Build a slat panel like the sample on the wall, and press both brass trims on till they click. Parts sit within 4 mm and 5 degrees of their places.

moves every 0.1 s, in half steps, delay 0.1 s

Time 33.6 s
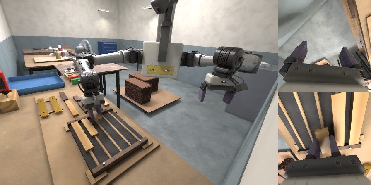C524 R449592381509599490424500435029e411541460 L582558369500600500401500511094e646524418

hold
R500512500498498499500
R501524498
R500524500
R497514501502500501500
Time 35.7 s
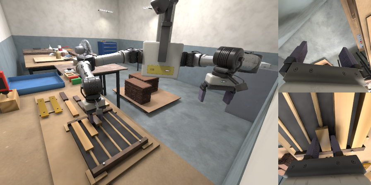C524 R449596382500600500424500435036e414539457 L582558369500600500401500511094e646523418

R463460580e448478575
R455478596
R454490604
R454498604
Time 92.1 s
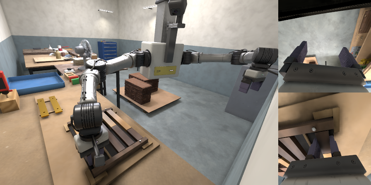C524 R464600328500600500424500435029e446541407 L650558404500600500408500461094e682524478

hold
R500500500
hold
R500492500
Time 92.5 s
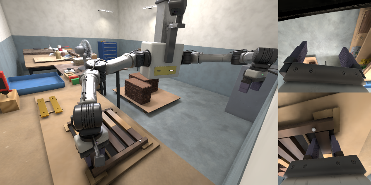C524 R464600328500600500424500435036e446541407 L650558404500600500408500461094e682524478

R500480500
R493464510
R482448530
R468448555500500500510
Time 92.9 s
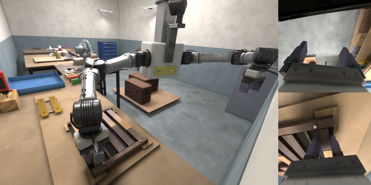C524 R463595330500600500424500435036e442539410 L650558404500600500408500461094e682524478

R457466581
R451484592e414490580
R451494595e421492585
R451498595e429496586
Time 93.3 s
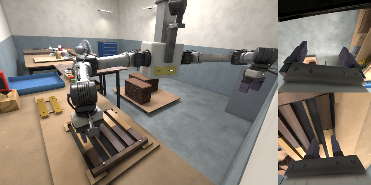C524 R454588347500600500424499435044e425536426 L650558404500600500408500461094e682524478

R452502597
R450502598
R449502596
R449500596
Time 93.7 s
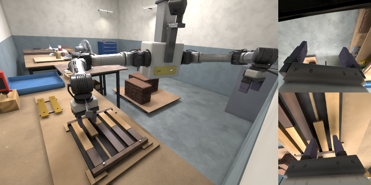C524 R444588367500600500424500435046e412536445 L650558404500600500408500461094e682524478

R451500595
R449502596e467504601 Le500500500
R451502595500498500500e474506603
R451502595e479504604
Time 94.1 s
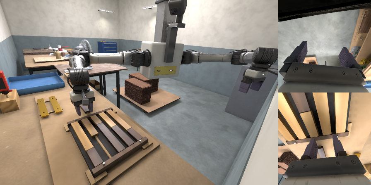C524 R433588387500600500424500435046e405536467 L650558404500600500408500461094e682524478

R451502595e486498604
R449504594e494500604
R451510592e498498600
R458520582e502498588
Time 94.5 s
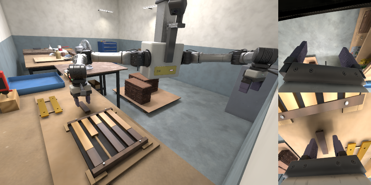C524 R421589410500600499425500434046e403536490 L650558404500600500408500461094e682524478

R467528566e506502570 Le500500500
R478530541e505502544
R490528520e504504519
R497518507
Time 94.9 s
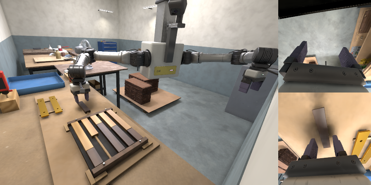C524 R416595420500600500425500434046e404537500 L650558404500600500408500461094e682525478

R498506501
hold
hold
hold
R502516499e501494492
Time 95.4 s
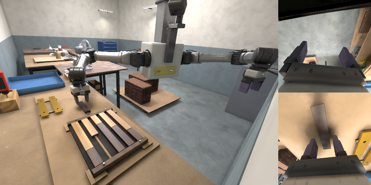C524 R416596420500600500425500434046e404537500 L650558404500600500408500461094e682524478

R502532499
R500534500
R498528501502500499500
R498514501
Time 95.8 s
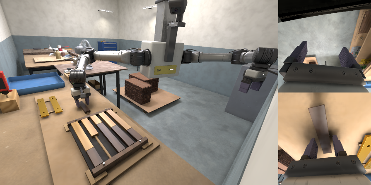C524 R416602420500600500425500434046e404536499 L650558404500600500408500461094e682524478

hold
hold
R500500500500500500460
R500500500500500500460
R500500500500500500460
